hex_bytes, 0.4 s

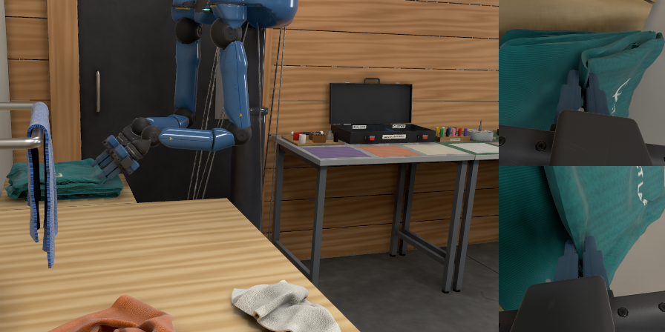R -555 519 2085, -71 64 -29, -59 -77 -24, 8. L -487 520 1917, -71 64 -29, -59 -77 -24, 9. Base. Camera 1384, 1 23 97, 100 -4 0

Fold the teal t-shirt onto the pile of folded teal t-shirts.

8316ED6BE7FC7DE81DF458386FF6C98027E7810EE3800800800
